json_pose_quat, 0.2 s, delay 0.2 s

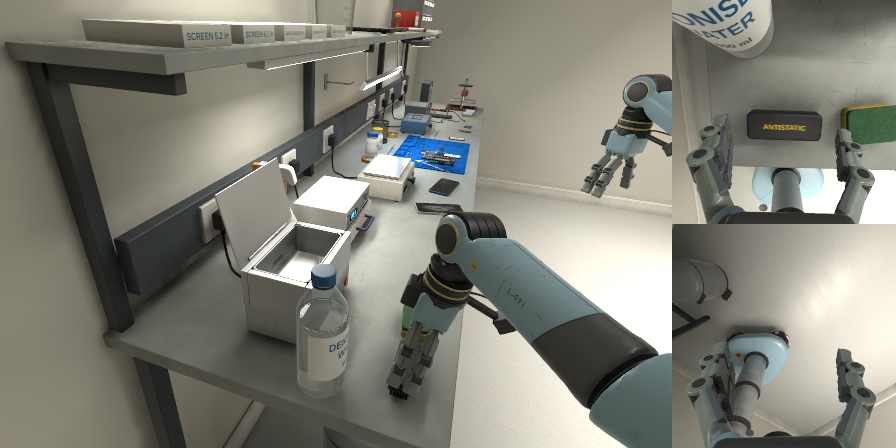R 516 -241 969, 0 0 -100, 0 -100 0, 104. L 364 421 847, 15 15 -98, 71 -71 0, 104. Camera 28 723 1308, 79 -39 -47, -42 -91 4
{"right": {"position": [0.516, -0.241, 0.969], "rotation": [0.000, 1.000, 0.000, 0.000], "gripper": 0.104}, "left": {"position": [0.364, 0.421, 0.847], "rotation": [0.041, -0.919, -0.379, -0.100], "gripper": 0.104}}

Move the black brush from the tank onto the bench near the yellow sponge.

{"left": {"position": [0.357, 0.413, 0.900], "rotation": [0.040, -0.919, -0.379, -0.098]}}
